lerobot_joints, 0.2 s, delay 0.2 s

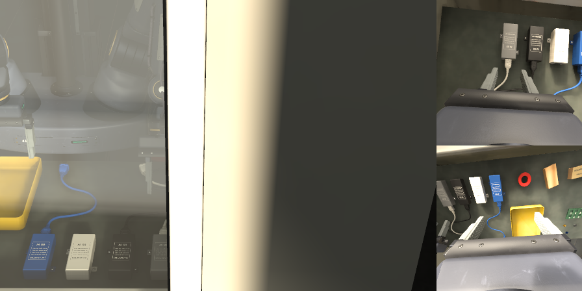R joints -26 40 1 72 -19 78 32, 512 -37 267, 0 0 -100, 0 -100 0, 110. L joints -1 19 -18 130 -114 4 93, 436 287 116, 50 0 -87, 0 -100 0, 50. Torso joints 447. Camera 1757 357 1106, -83 3 -55, 2 100 3
{"right_j1.pos": -26.4, "right_j2.pos": 39.6, "right_j3.pos": 0.5, "right_j4.pos": 72.4, "right_j5.pos": -18.6, "right_j6.pos": 78.0, "right_j7.pos": 32.4, "right_grip.pos": 100, "left_j1.pos": -0.9, "left_j2.pos": 18.6, "left_j3.pos": -17.8, "left_j4.pos": 129.5, "left_j5.pos": -113.7, "left_j6.pos": 4.1, "left_j7.pos": 92.6, "left_grip.pos": 45, "t1.pos": 447.1}

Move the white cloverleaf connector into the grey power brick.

{"done": true}
